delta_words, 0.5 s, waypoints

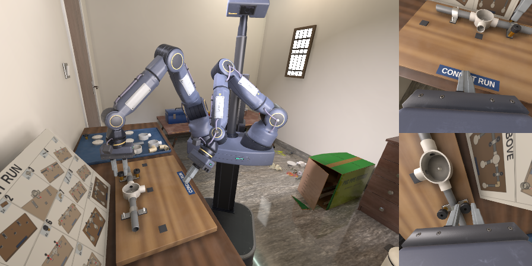R -298 419 611, 0 100 0, -98 0 -20, 26. L -34 442 609, -56 73 -39, -58 -1 82, 0. Base. Camera 478, 1 36 93, 100 -4 0

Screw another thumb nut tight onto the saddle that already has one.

R left 1 down 1 cw 28 open 11 L right 7 down 17 away 3 tipaway 1 tipright 3 open 1
